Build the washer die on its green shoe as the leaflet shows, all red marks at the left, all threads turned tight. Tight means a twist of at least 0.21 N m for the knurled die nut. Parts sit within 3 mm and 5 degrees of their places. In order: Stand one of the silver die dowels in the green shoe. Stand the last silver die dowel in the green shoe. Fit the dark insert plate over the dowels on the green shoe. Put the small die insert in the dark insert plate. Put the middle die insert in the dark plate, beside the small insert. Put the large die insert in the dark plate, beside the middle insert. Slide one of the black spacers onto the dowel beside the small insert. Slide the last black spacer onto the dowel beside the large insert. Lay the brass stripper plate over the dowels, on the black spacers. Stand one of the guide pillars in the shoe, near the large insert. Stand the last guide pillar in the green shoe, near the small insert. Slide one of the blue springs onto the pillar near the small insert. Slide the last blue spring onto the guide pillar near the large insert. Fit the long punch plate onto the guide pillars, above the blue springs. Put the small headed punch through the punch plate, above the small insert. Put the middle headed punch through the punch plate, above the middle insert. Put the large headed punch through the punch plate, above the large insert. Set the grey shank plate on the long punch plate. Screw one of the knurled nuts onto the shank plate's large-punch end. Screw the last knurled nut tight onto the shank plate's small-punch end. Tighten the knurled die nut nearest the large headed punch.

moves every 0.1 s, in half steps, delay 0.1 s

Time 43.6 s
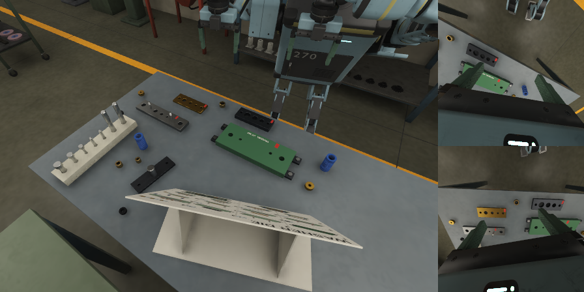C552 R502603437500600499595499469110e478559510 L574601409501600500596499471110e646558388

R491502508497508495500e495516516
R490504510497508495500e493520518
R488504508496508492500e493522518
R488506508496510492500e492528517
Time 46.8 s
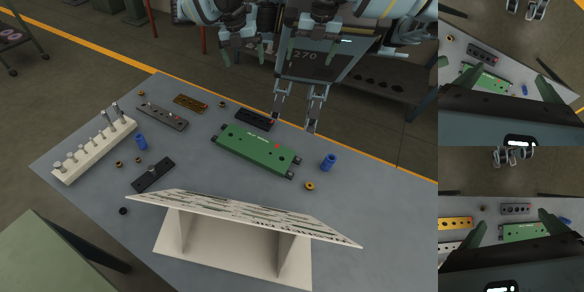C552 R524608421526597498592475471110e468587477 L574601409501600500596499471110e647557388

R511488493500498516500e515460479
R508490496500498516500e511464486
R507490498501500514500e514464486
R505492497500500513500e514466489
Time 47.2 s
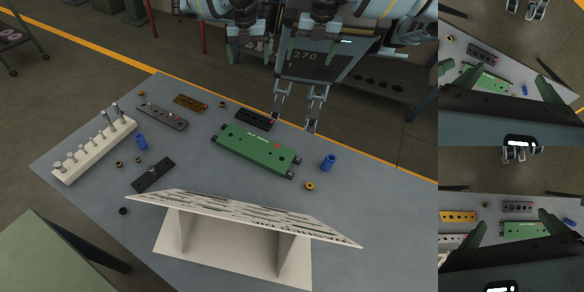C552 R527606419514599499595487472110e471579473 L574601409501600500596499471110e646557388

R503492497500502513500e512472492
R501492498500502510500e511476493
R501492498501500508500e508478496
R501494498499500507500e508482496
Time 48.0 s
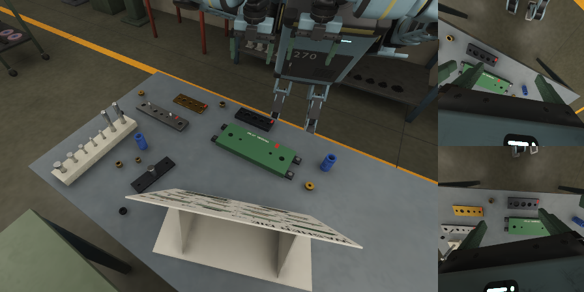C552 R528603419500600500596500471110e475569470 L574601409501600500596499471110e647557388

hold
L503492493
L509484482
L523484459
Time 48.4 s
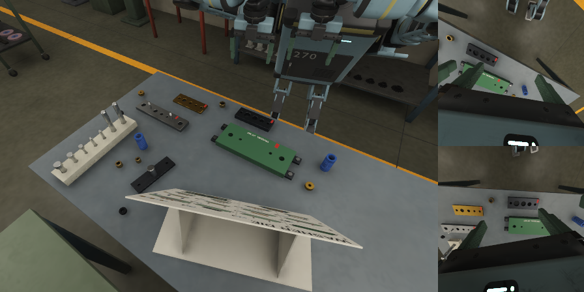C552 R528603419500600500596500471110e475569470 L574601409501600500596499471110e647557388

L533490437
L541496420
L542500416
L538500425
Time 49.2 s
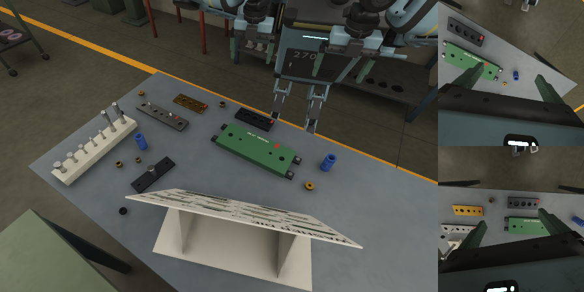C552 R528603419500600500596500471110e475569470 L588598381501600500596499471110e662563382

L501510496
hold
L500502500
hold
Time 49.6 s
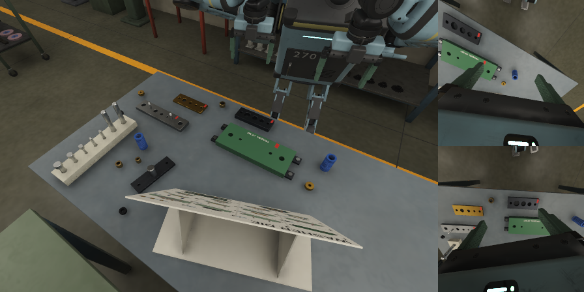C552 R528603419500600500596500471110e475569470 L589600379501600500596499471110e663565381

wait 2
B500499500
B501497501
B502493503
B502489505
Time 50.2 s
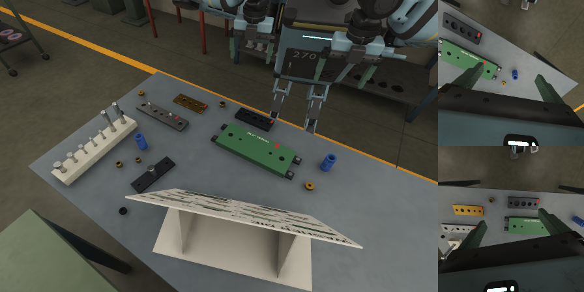C552 R527603419500600500596500471110e474569470 L588600379501600500596499471110e662565381

B503485507
B504481508
B504478509
B505475510
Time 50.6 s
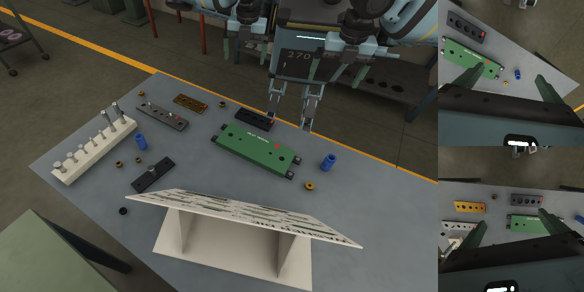C552 R522603417500600500596500473110e468569468 L583600379501600500596499473110e658565383

B506472512
B507470513
B507468514
B507466514
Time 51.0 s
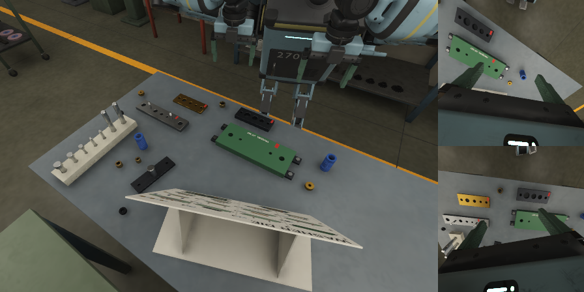C552 R511603415500600500597500477110e457569464 L574600379501600500597499477110e649565385

B507464515
B508464516
B508463516
B508463516
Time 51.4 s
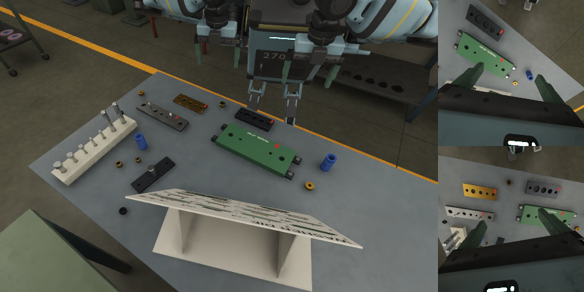C552 R499603411500600500598500481110e442569458 L563600379501600500598499482110e638565388

B508462516
B508463516
B508464516
B508465515
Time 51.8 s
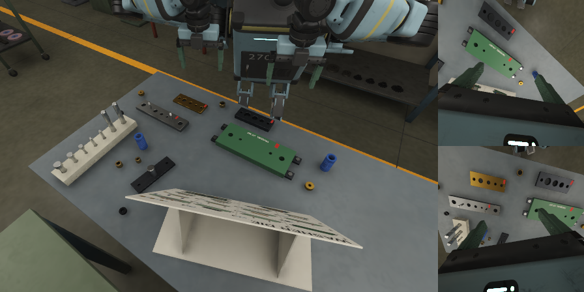C552 R486603407500600500599500486110e427569450 L552600378501600500599499487110e626565391

B507466514
B507468513
B506471513
B506474511
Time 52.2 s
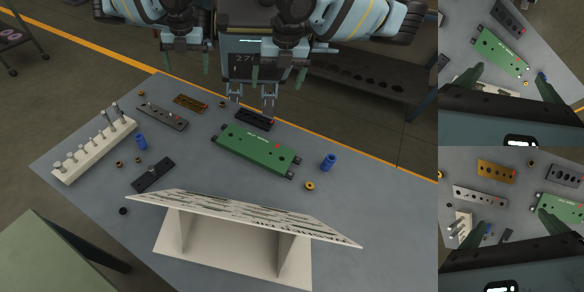C552 R474603402500600500600500491110e414569443 L542600376501600500600499491110e615565392

B505476510
B504479509
B503482508
B503486506
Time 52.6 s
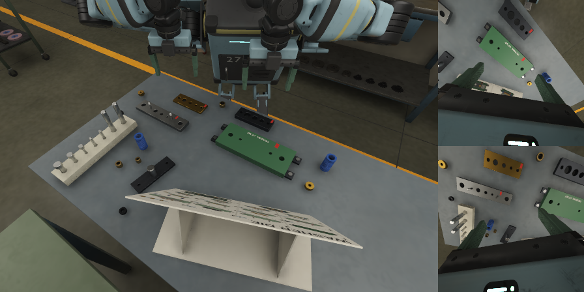C552 R467603399500600500600500494110e405569437 L535600375501600500600499494110e608565393

B502490504
B502494503
hold
hold
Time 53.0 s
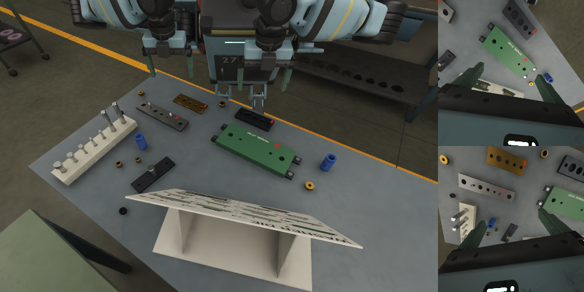C552 R464603397500600500600500495110e401569435 L533600374501600500600499495110e604565393

hold
hold
hold
R485504496500504500500 L513500503
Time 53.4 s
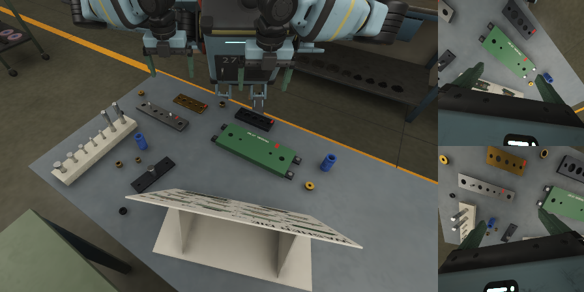C552 R464603397500600500600500495110e401569435 L533600374501600500600499495110e604565393

R469510490500508500500 L531502507
R446516484500518500500 L555502511
R424522477500526500494 L576502515
R409526473500530500500 L589502518
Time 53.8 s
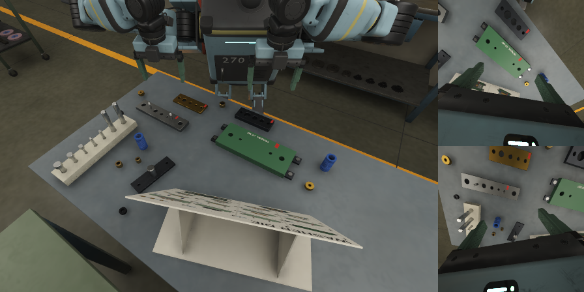C552 R455606395500600500599500485110e397572438 L542601376501600500600499495110e611566394

R405528472500534500472e470532543 L596502521e590510532
R402528472499534502500 L599502524e589510539
R405526472499534502462 L598502522e586514544
R403528470500534500500 L599504521
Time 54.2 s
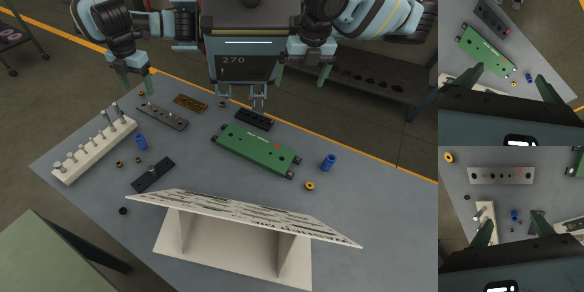C552 R437611390500600500593499464078e391580447 L560601380500600500600500495110e631568401

R403526470499534502463 L597504520
R400528471499534502500 L599504521
R403530470499534502488 L598506522
R407540471499534502500 L595516520498500499500e566528564
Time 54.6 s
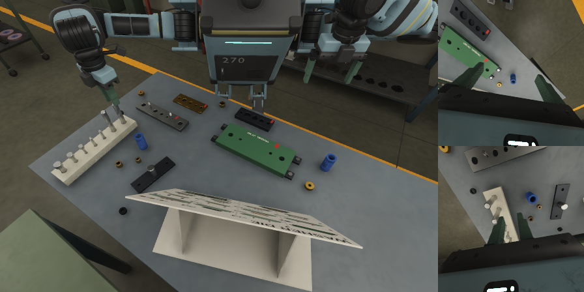C552 R412618383501600500579499438026e388586452 L585602385500600500600500495110e649574411

R416548473499532502500 L587530516
R435558478499530502500 L567544513
R456564485500526500500 L544552510
R476556491500518500500 L523548503
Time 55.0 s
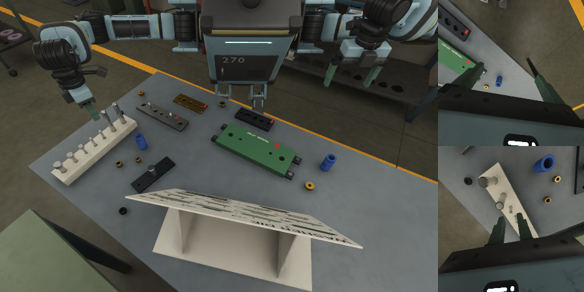C552 R396630379500600500561500421026e387590453 L602610388500600500600500495110e662582425

R490542497499512502500e499504504 L509538502
R498526499 L503524500
R501512498498502499500 L500512500
R500508500 L500506500
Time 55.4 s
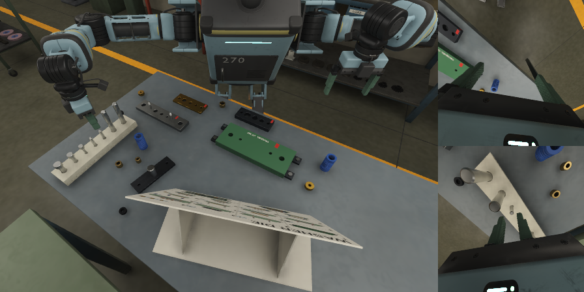C552 R393638378500600500555500417026e387592454 L604617389500600500600499495110e665586428

R500504500
hold
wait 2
R501510498
R501522498500500503500
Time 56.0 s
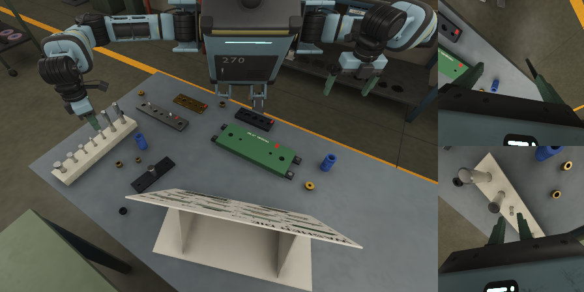C552 R393639378500600499555499416026e387592454 L604618389501600500600499495110e665587428

R501532498
R501536498
R500532500
R498524499
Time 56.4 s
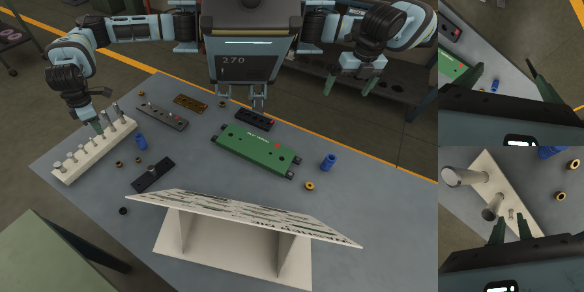C552 R394645378499600500555500417026e387593454 L604618389500600500600499495110e665587428

R500516500
R500508500
hold
hold
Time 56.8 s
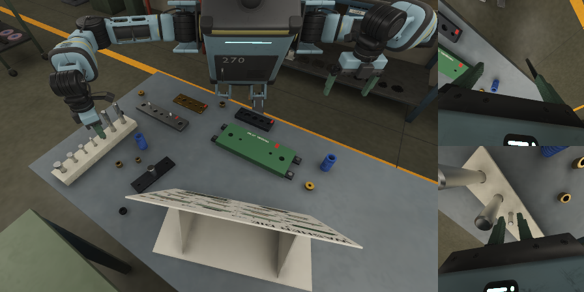C552 R394649378499600500555500416026e386594454 L604618389501600500600499495110e665587428

R500500500500500500474
hold
hold
hold
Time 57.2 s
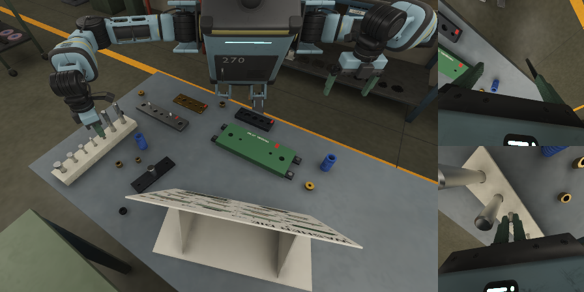C552 R393649378499600500555500416009e386594454 L604618389501600500600499495110e665587428

R500498500
R500492500
R500480500
R500458500
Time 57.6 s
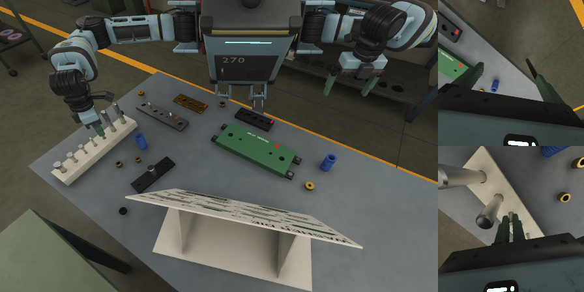C552 R393648378499600500555500416009e386594454 L604618389501600500600499495110e665587428

R507438501
R531428500
R558428498e508472483
R584450498e509474479
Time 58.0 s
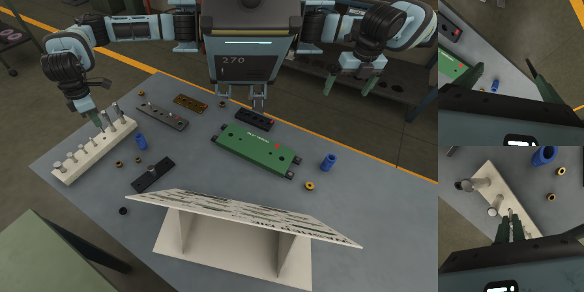C552 R398634377499600499555500416009e387592453 L604618389501600500600499495110e665587428

R601474499e511480473
R605494500e514484467
R607502499e516484464
R608508500e519482461
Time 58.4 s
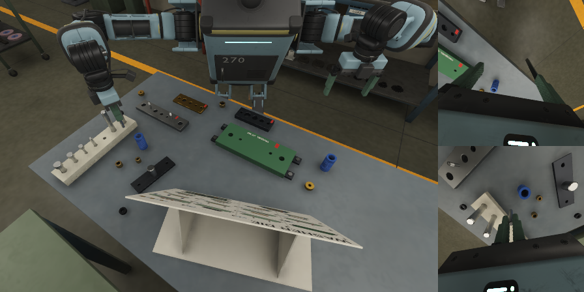C552 R420629377499600499555500416009e389587447 L604618389501600500600499495110e665587428

R608508500
R608506500
R608508500
R608508500e541476443
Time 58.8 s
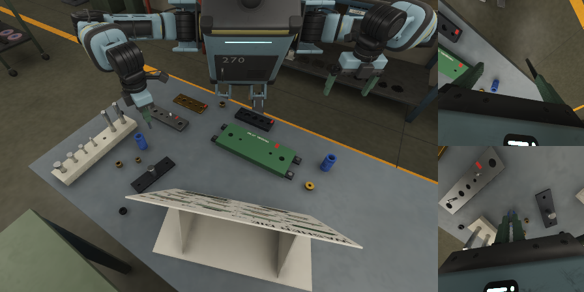C552 R444630376499600500555500416009e395583437 L604618389501600500600499495110e665587428

R608508500
R607506499
R607506499
R605506497e563484441
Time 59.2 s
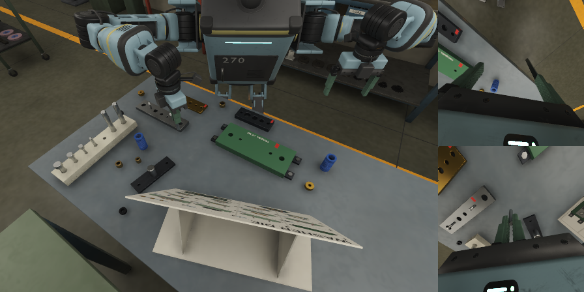C552 R468632376499600500555500416009e405578423 L604618389501600500600499495110e665587428

R607506499e573482441
R608506500e578482445
R608508500500498497500e580490449
R607508499e586496451
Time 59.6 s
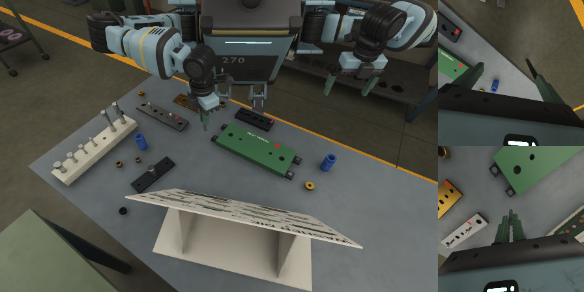C552 R492633375499600500555500417009e421575410 L604618389501600500600499495110e665587428

R604512499e585496458
R594516499
R580520500
R557524500
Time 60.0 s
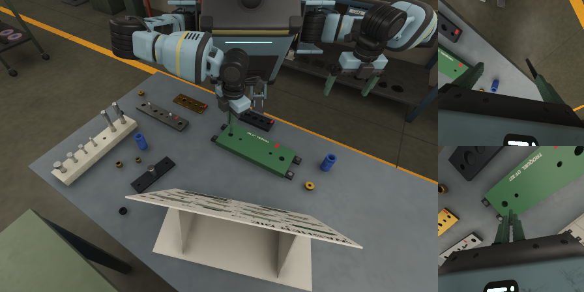C552 R513636374500600500556500417009e440574400 L604618389501600500600499495110e665587428

R536526501
R516522500
R504514501
R500506500
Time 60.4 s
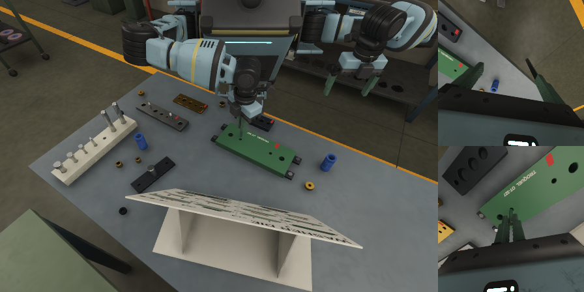C552 R520641374500600500556500417009e448577396 L604618389501600500600499495110e665587428

hold
hold
R498504499
R500506497
R500508497499500502500
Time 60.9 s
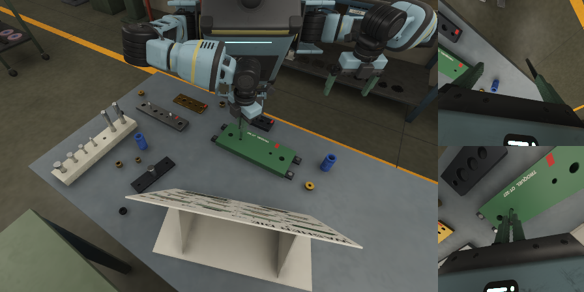C552 R520642374500600499556500417009e448577396 L604618389500600500600500495110e665587428

R498508499
R500506500
R500506500
R500508500
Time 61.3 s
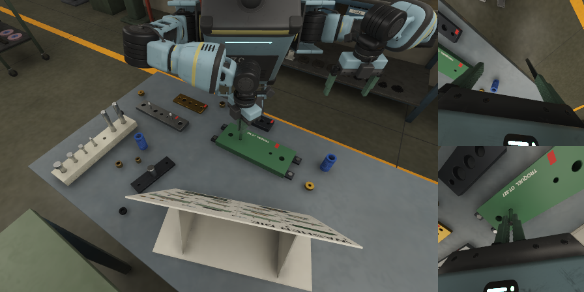C552 R520644374499600499556499417009e448578396 L604618389500600500600499495110e665587428

R500510500
R500516500
R500520500
R500520500
